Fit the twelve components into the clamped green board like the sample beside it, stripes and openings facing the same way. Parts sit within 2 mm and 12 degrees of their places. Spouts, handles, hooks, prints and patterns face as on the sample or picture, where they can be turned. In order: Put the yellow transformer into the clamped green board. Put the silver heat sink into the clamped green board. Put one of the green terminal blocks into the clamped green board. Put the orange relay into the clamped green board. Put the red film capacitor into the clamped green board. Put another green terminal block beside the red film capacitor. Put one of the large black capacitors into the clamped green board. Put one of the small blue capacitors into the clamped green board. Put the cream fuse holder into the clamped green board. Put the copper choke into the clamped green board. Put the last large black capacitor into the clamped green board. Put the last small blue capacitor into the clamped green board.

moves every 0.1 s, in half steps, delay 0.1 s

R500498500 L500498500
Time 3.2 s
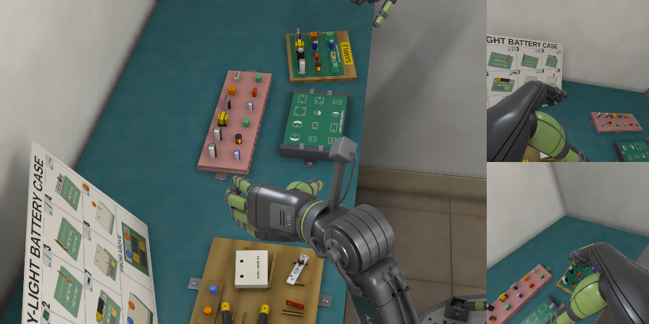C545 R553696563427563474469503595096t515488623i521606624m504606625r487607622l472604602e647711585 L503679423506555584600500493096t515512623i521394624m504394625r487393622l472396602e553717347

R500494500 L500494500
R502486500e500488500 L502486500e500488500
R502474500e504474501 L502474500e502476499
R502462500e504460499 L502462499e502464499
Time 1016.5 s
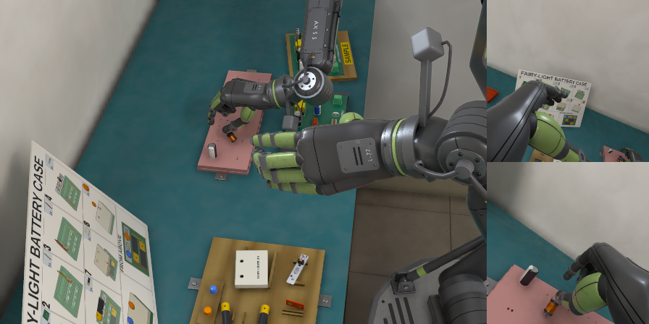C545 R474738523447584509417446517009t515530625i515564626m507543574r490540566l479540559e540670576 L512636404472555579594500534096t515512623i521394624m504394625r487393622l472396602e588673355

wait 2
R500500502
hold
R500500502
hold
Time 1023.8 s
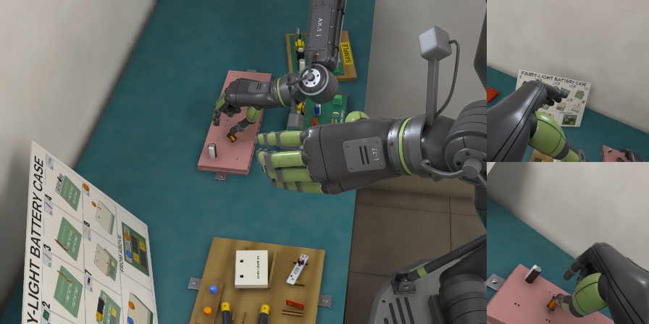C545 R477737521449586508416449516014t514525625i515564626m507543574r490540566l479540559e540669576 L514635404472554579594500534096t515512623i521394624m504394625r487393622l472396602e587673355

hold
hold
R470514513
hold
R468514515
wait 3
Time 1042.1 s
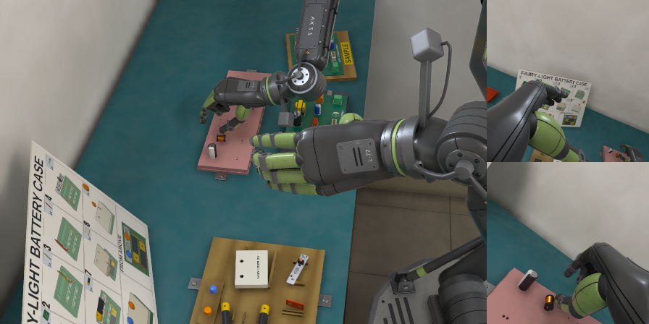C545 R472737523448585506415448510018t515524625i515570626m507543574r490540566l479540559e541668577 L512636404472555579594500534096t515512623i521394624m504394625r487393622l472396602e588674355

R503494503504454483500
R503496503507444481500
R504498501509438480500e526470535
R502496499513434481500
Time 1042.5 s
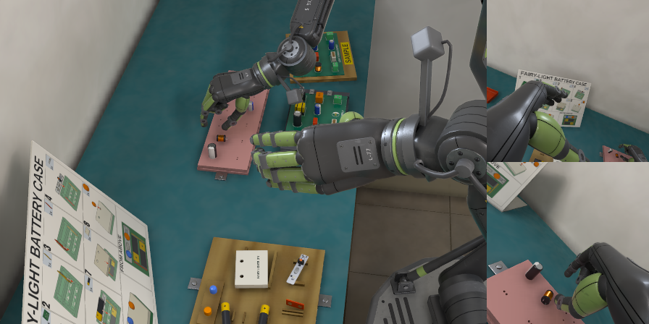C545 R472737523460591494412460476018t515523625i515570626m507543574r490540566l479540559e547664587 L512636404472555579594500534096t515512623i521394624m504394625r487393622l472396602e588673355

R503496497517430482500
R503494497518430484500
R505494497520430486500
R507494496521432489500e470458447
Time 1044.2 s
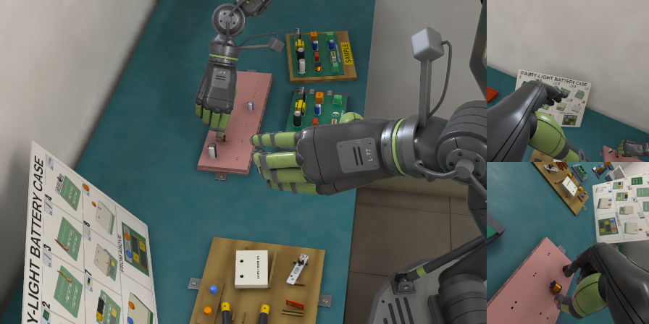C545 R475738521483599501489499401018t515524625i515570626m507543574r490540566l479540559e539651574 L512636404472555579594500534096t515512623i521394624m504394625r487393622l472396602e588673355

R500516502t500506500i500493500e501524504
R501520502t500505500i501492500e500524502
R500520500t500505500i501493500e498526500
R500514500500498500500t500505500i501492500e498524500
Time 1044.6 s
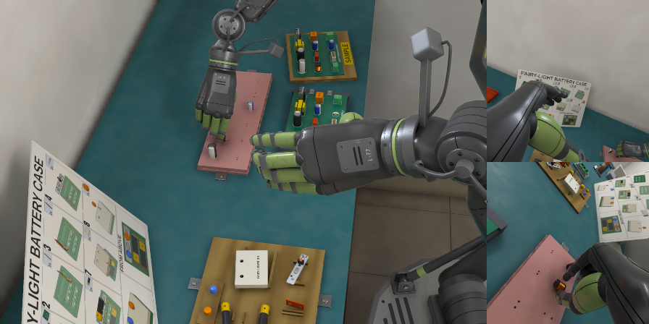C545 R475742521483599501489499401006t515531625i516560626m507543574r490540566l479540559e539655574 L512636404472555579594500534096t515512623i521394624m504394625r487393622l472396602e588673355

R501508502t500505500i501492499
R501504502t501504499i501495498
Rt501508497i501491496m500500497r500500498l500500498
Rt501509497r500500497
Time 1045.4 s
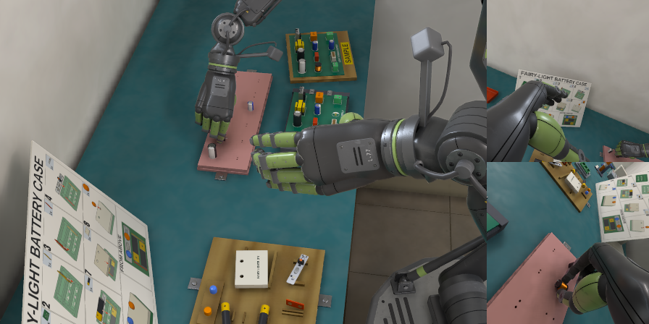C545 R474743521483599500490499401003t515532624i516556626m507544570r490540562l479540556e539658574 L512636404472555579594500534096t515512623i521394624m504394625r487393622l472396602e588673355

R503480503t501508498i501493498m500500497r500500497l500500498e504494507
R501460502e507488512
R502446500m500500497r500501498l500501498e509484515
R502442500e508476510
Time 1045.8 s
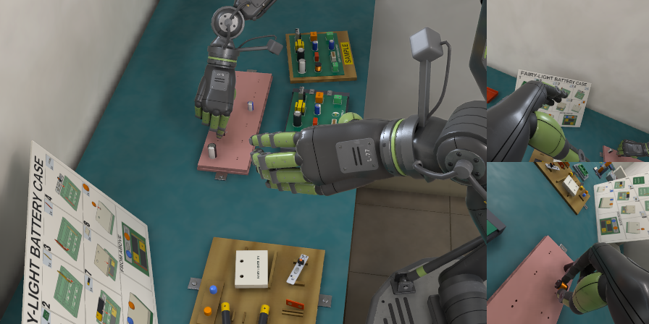C545 R474738521483599501490499401003t515532624i516557626m507544567r490540559l479540554e540656576 L512636404472555579594500534096t515512623i521394624m504394625r487393622l472396602e588673355

R501446502
R501456502496500501500m500501499r500501499
R503468505492500500500
R506484510484498500500
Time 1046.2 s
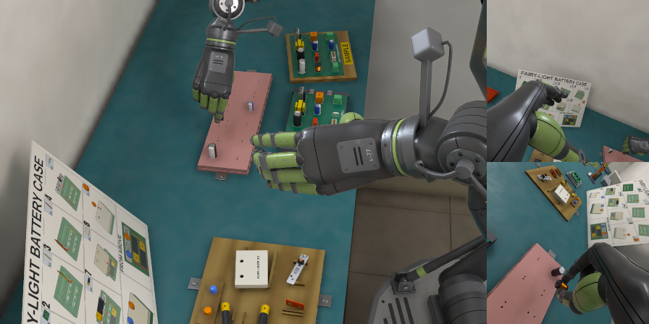C545 R475728521483599499490497401003t515532624i516557626m507544565r490541558l478541553e542651579 L512636404472555579594500534096t515512623i521394624m504394625r487393622l472396602e588673355

R507494512477496502500
R509500515470494503500
R509500515468494504500
R510502517466496504500
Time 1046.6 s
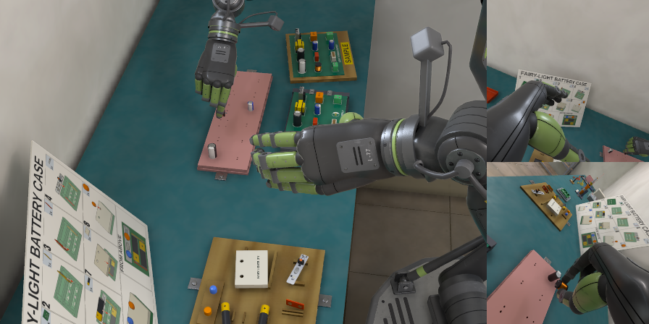C545 R476727523482596480493479402003t515532624i516557626m507545565r490541558l478541553e546657585 L512636404472555579594500534096t515512623i521394624m504394625r487393622l472396602e588673355

R509500515468496502500
R507500512475496502500
R508500510481502501500
R507498506491520502500
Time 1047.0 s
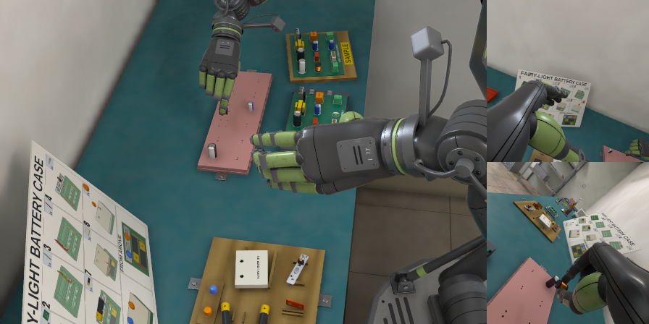C545 R477727525481590460496459409003t515532624i516557626m507545565r490541558l478541553e549667589 L512636404472555579594500534096t515512623i521394624m504394625r487393622l472396602e588673355

R506496501502538500500e533480535
R507496498511554497500
R505498495514562493500
R504496493514560493500
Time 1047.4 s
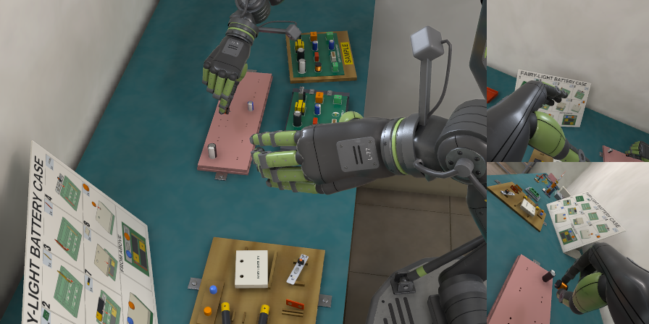C545 R478727525471591471468462413003t515532624i516557626m507545565r490541558l478541553e555664596 L512636405472555579594500534096t515512623i521394624m504394625r487393622l472396602e588673355

R501494496512548493500
R500494500510538494500
R500496502508534494500e476434457
R500498502508534494500e481450462
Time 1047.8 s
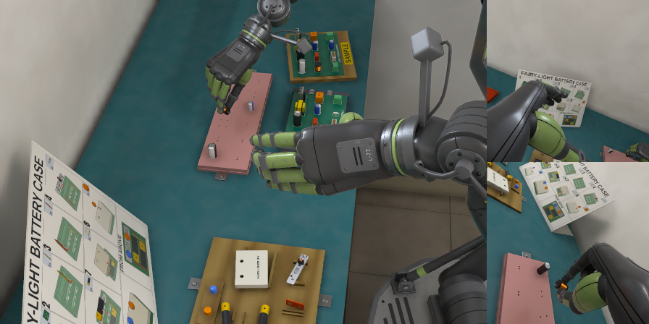C545 R478727525469594488439471427003t515532624i516557626m507545565r490541558l478541553e553647591 L512636404472555579594500534096t515512623i521394624m504394625r487393622l472396602e588673355

R501498502508534492500e482468467
R502500500508532492500e483476469
R499498498510548486500e476476457
R497496497512572478500e465484442
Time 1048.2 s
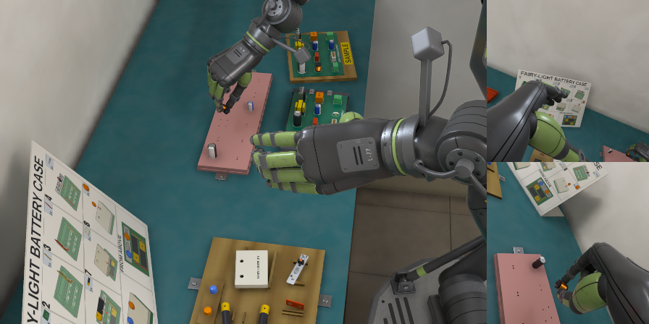C545 R477727525474596501420479444003t515533624i516557626m507545565r490541558l478541553e549639585 L512636404472555579594500534096t515512623i521394624m504394625r487393622l472396602e588673355

R497498497510580476500e463502443
R500502498508572477500e465524456
R500510498504552484500e473544477
R502522500500530492500e482548491
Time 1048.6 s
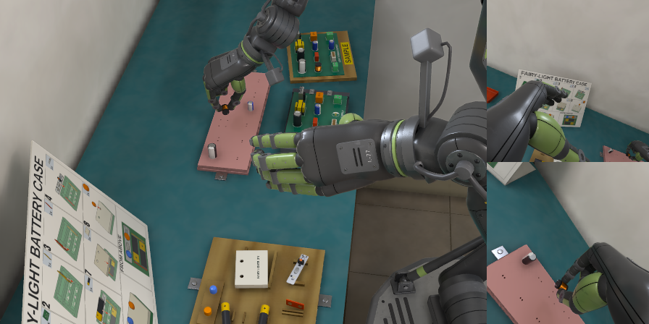C545 R477727525495599515400496492003t515533624i516557626m507545565r490541558l478541553e543639574 L512636404472555579594500534096t515512623i521394624m504394625r487393622l472396602e588674355

R501536504499512496500e487554501
R501544502500504500500e491554504
R502548500e493554502
R502546500e496546501
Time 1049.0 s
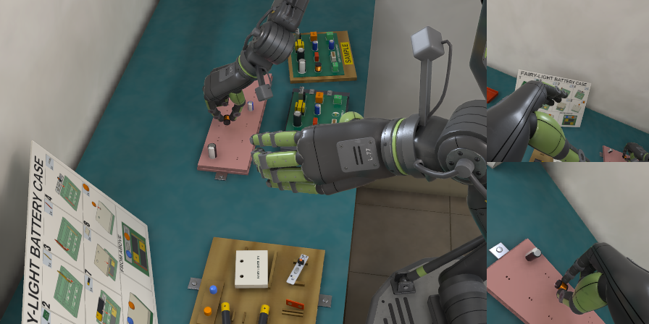C545 R477736525500599515400499502003t515533624i516557626m507545565r490541558l478541553e540650574 L512636404472555579594500534096t515512623i521394624m504394625r487393622l472396602e588673355

R501538502e495536497
R502526500
R502516500
hold
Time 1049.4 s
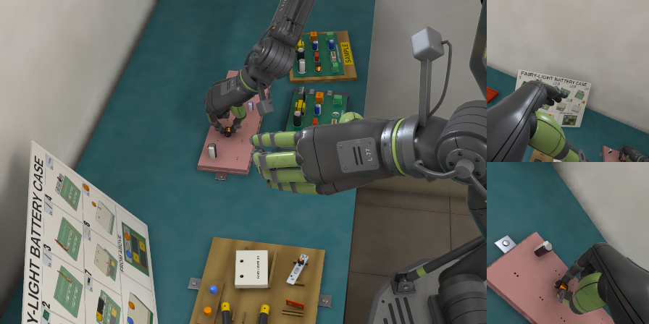C545 R477743525499599515400499502003t515533624i516557626m507545565r490541558l478541553e539657574 L512636404472555579594500534096t515512623i521394624m504394625r487393622l472396602e588673355

hold
hold
R501502502
Rt501504499i501496499
R503498503t500501500i500501500
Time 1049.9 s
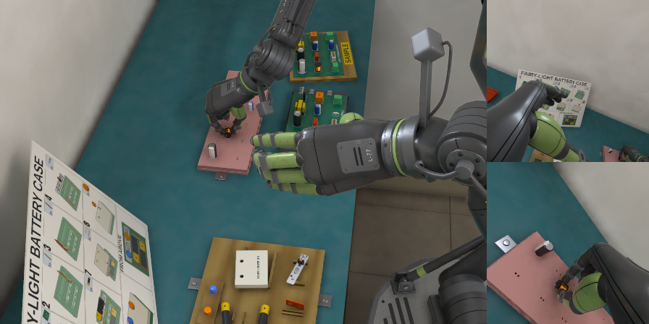C545 R477744525499599515400499502003t515532624i516557626m507545565r490541558l478541553e539658574 L512636404472555579594500534096t515512623i521394624m504394625r487393622l472396602e588673355

R504496501t500498500i500502500
Rt500496500i499504500
R501496502t500490500i499512499m500500502r500500502l500500502
R501494502496500501500m500499505r500500503l501498503
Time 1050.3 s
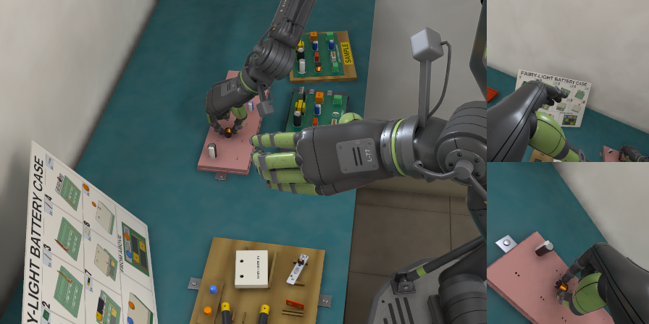C545 R477743525499599515400499502008t515530624i516560626m507545565r490541558l478541553e539658574 L512636404472555579594500534096t515512623i521394624m504394625r487393622l472396602e588673355

R503494505489500501500t500497500i499508500m500500504r500500504l501498503
R503494505483500502500i500502500m499499506r500500504l501499503
R502496507475500500500m499500505l500499502
R502498509467500500500m500499504l500500502
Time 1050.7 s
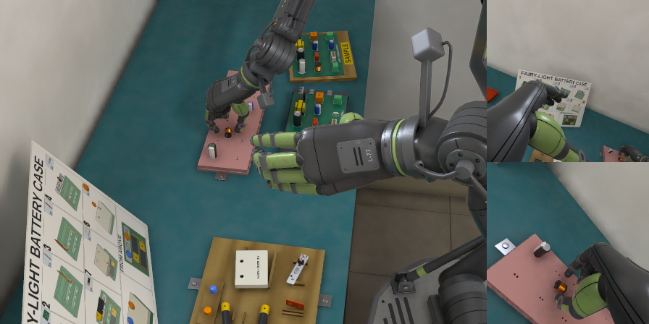C545 R477743525498600506400498502017t515524624i515570625m506544571r490541563l479539557e541658577 L512636404472555579594500534096t515512623i521394624m504394625r487393622l472396602e588673355

R504500509461500501500i500499500m500500502r500500502l500500502
R504500509455498499500m500500501
R503502511453498499500l500500502e536516544
R501502511452500501500r500499501l500500501e531516534
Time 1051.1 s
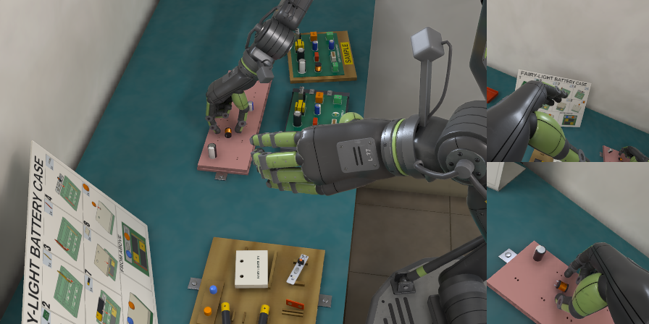C545 R478743526499597477400499501016t515525624i515569625m506543573r490541565l479539559e548662587 L512636404472555579594500534096t515512623i521394624m504394625r487393622l472396602e588673355

R504504509454500501500
R504504509455498499500m500500501r500499501
R502504507459498500500
R500502506463500501500
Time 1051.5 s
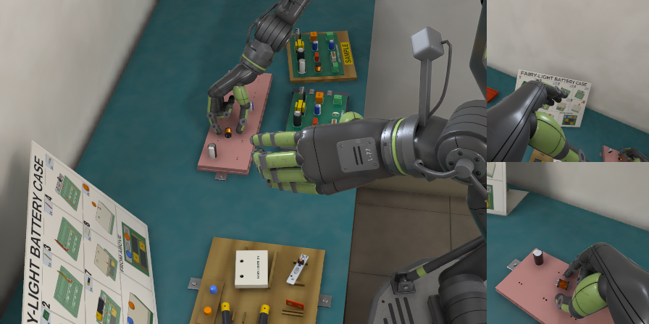C545 R478743527500584446400500500016t515525624i515569625m506543574r490540566l479539560e553665593 L512636404472555579594500534096t515512623i521394624m504394625r487393622l472396602e588674355

R501502504469500501500e483482484 Le498500501
R499500504475500500500
R504502501484500500500
hold
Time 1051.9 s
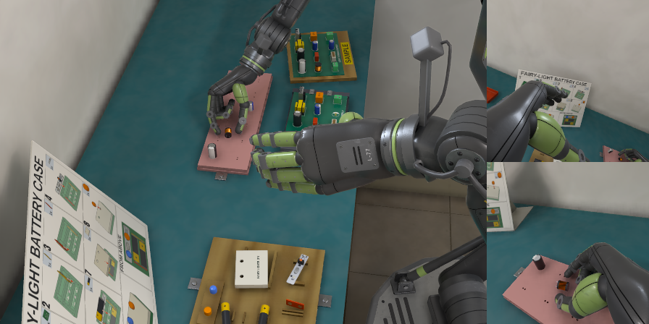C545 R478744527500571430400500500016t515525624i515569625m506543574r490540566l479539560e551662591 L512636404472555579594500534096t515512623i521394624m504394625r487393622l472396602e588674355

hold
hold
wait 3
R502498499
hold
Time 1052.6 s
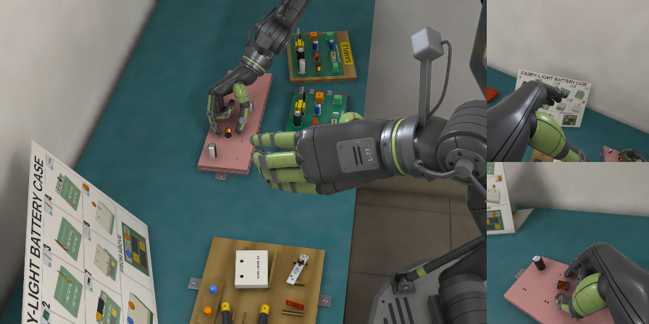C545 R478744527499570429400499500016t515525624i515569625m506543574r490540566l479539560e551663592 L512636404472555579594500534096t515512623i521394624m504394625r487393622l472396602e588674355

hold
hold
R502500500t501505500i500495500
R501502502
Rt500505500i500495500
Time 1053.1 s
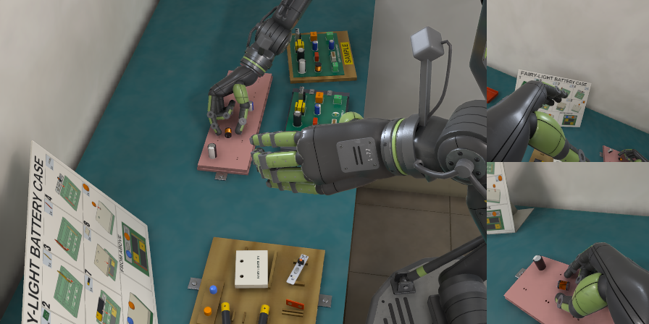C545 R478744527499570429400499500015t515526624i515568626m506543574r490540566l479539560e551663592 L512636404472555579594500534096t515512623i521394624m504394625r487393622l472396602e588674355

R501500502501500502500t499504500i500495500
Rt499504500i500494500
R501502502t499504500i500494500
Rt499504500i501494500
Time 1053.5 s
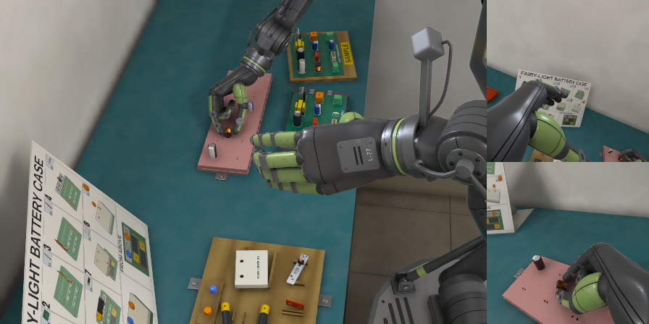C545 R478744527498570429400498500005t516532625i516561626m506543574r490540566l479539560e552664592 L512636404472555579594500534096t515512623i521394624m504394625r487393622l472396602e588674355

Rt499500500i500497500
Rt499505498i501495498m500500499r500500499l500500499
Rt499508497i501492497m500500497r500500497l501500497
Ri501493497
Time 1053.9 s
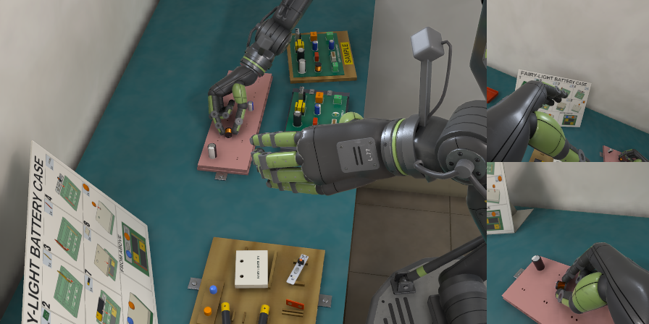C545 R477744527498570429400498500004t516532625i516558626m506543574r490540566l478539559e552664592 L512636404472555579594500534096t515512623i521394624m504394625r487393622l472396602e588674355

R502500500t499509498i501493498m500500497r500500497
R502494500m500500497r500500497l501500497
R502484500
R504472499502500500500t500507498i501493498m500500497r500500497
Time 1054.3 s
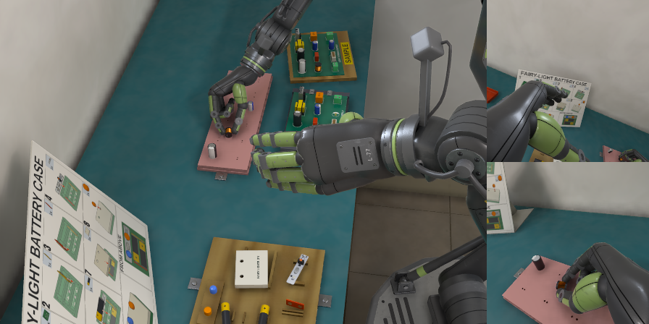C545 R478744527499570429400499500003t515533624i516558626m506544570r491540562l479539556e552664592 L512636404472555579594500534096t515512623i521394624m504394625r487393622l472396602e588674355

R507462496506502500500t501505499i501495499m500500497r499501498l500501499
R519458490515506499500e537508534 Le500502500
R532458487527510499500m500500499r499502500e551532544
R544462488542516498500e538528530
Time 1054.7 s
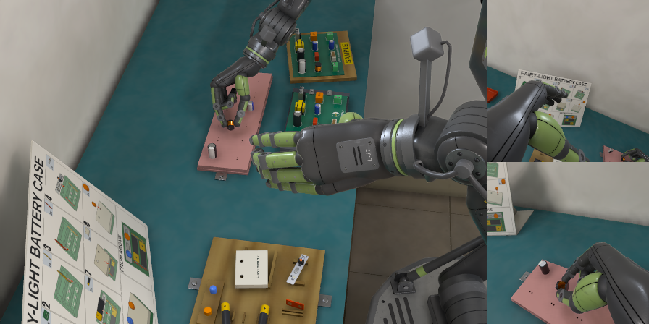C545 R480737526497576435400499503003t515533625i516558626m506544567r490540559l479540554e556662596 L512636404472555579594500534096t515512623i521394624m504394625r487393622l472396602e588674355

R551466484550522496500
R557474479560526492500t501507498i500494498e466480473
R564488475565528487500t502508498i501493498e430466441
R569494472570528482500t502509497i501491497m500500499r500500499l500501499e410464407
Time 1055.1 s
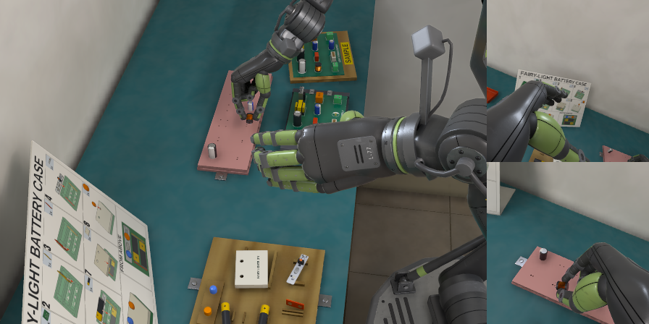C545 R491732523493595469402499520003t515533625i516558626m506544567r490542560l479540554e558664598 L512636405472555579594500534096t515512623i521394624m504394625r487393622l472396602e588674355

R573500471574530477500m500501498r500501498e396470369
R573502473575530471500t501509498
R570504474574530469500l500500499e419490336
R568512476566528467500m500500499r500500499e441486339
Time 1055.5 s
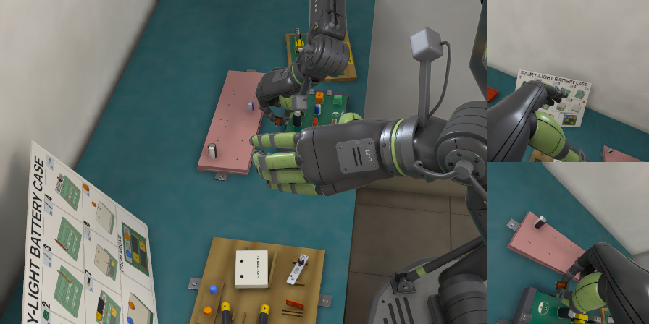C545 R507732519509597520409500541003t516533624i516558626m506545565r490542558l478541553e539658574 L512636404472555579594500534096t515512623i521394624m504394625r487393622l472396602e587674355

R561518480558526467500e462488346
R549522485548522471500e479510377
R538524489537516476500
R524522494523510483500t501508498i501493498
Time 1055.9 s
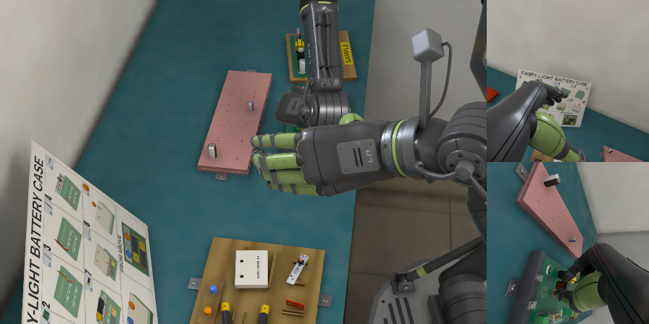C545 R520736516535578552418500557003t516533625i516558626m506545565r490542558l478541552e530658544 L512636404472555579594500534096t515512623i521394624m504394625r487393622l472396602e588674355

R515516498511506490500t501507498
Rt501506498i501495498m500500501r500500501l501500501
Rm500499502
R501500502r500499502l501500502
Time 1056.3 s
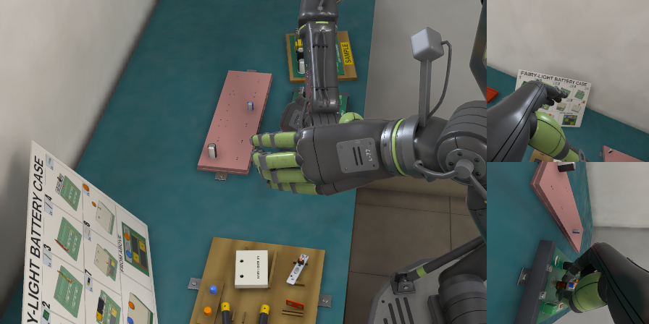C545 R523739515542571556420501560004t516533625i516558626m506545565r490542558l478541553e530663537 L512636404472555579594500534096t515512623i521394624m504394625r487393622l472396602e588673355

Rm500499502
hold
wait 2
R501498504
hold
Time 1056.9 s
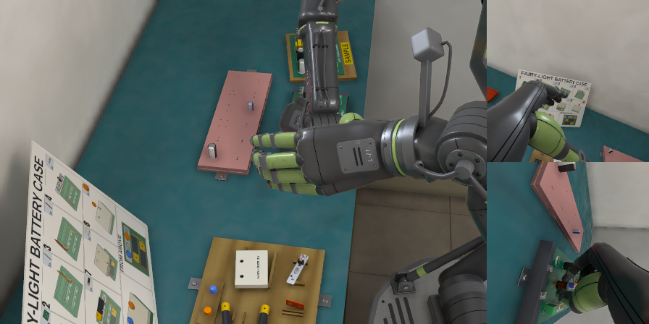C545 R523739515542572556420501560003t516533624i516558626m507543568r490541560l479541554e530663537 L512636404472555579594500534096t515512623i521394624m504394625r487393622l472396602e588674355

hold
hold
R500500500502502500500
R498502500501502502500
R500504500501502502500
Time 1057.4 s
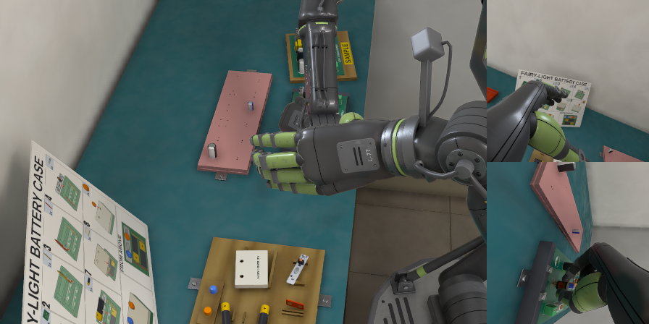C545 R522739515542571556420500560003t516533624i516558626m507543568r490541560l479541554e530663537 L512636404472555579594500534096t515512623i521394624m504394625r487393622l472396602e588674355

R501506502
R501506502
R501506502
R501506502
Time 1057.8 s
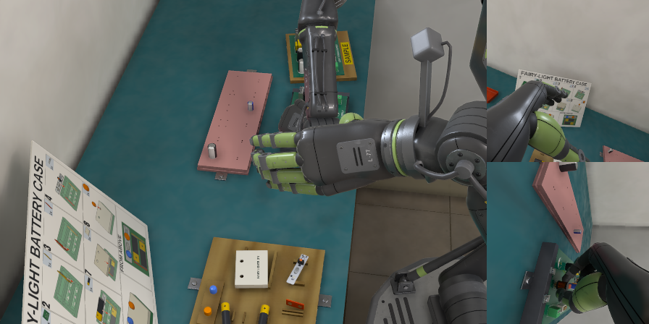C545 R522741515542571556421499561003t516533624i516558626m507543568r490541560l479541554e530664536 L512636404472555579594500534096t515512623i521394624m504394625r487393622l472396602e588674355

R501504502
R501502502
hold
hold
R501498502t501504499i500496499
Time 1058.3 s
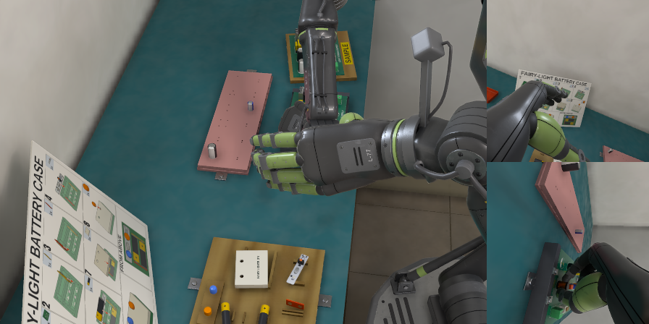C545 R522742515542571556421499561003t516533624i516558626m507543568r490541560l479541554e530665536 L512636404472555579594500534096t515512623i521394624m504394625r487393622l472396602e588674355

Rt500501500i500499500
R501496502502500500500t500498500i500502500
Rt500496500i500504500
R501492502t500494500i499508500m500500501r500500501
R501486502t500486500i500515500m500500502r500500502l500499502
